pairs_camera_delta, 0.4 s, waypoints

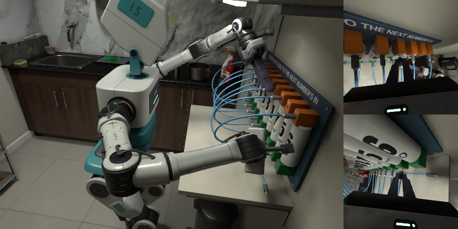R 315 133 743, 50 19 85, -12 98 -15, 13. L 347 -96 774, 30 94 -17, -9 -15 -98, 13. Base. Camera 582, 4 -87 -48

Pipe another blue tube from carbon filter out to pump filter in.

R: position x=+8 y=+1 z=-1 rotation rx=-0.3 ry=+0.4 rz=+0.0 grip=-7 | L: position x=+10 y=+0 z=-1 rotation rx=-0.2 ry=-0.3 rz=-0.5 grip=-13 | base forward=+0 left=+0 turn_left=+0.0
